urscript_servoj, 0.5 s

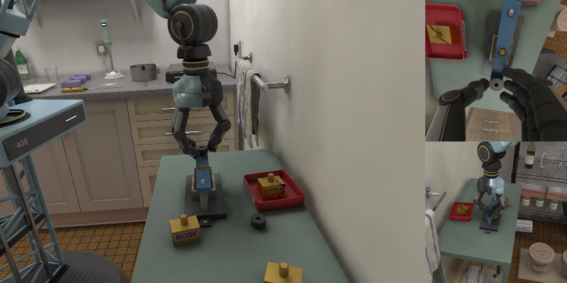R joints -27 28 -32 115 21 44 139, 638 4 111, 0 0 -100, -92 -38 0, 30, tips 0 -27 176, 30 20 177, 0 26 179, -30 20 177. Torso joints 479. Camera 819 -663 403, -21 90 -38, 98 20 -5
servoj([-0.4657, 0.4807, -0.5665, 2.0023, 0.3691, 0.7637, 2.4286])
rq_move(205)
set_thumb([0.000, -0.027, 0.176])
set_index([0.030, 0.020, 0.177])
set_middle([0.000, 0.026, 0.179])
set_ring([-0.030, 0.020, 0.177])
set_torso([0.479])

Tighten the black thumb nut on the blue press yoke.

servoj([-0.3424, 0.4488, -0.4136, 2.0030, 0.2684, 0.7445, 1.8883])
rq_move(185)
set_thumb([0.000, -0.033, 0.176])
set_index([0.030, 0.030, 0.178])
set_middle([0.000, 0.031, 0.179])
set_ring([-0.030, 0.030, 0.178])
